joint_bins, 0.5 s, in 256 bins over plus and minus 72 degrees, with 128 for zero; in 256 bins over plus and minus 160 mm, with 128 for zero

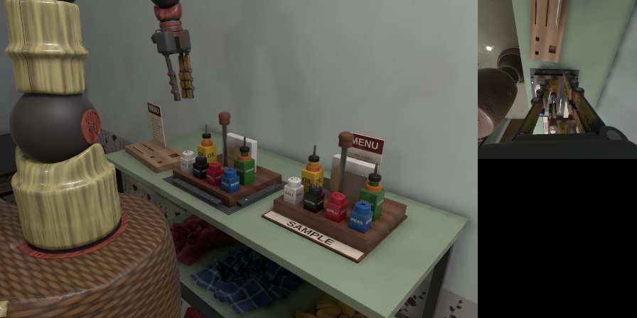R joints -24 6 28 86 -8 62 125, 554 196 235, 3 -13 -99, 99 -12 4, 29. Torso joints 213. Base. Camera -282 -546 460, 78 50 -37, 54 -84 1

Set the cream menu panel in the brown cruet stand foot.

116 146 124 109 134 130 151 45 128 128 128 128
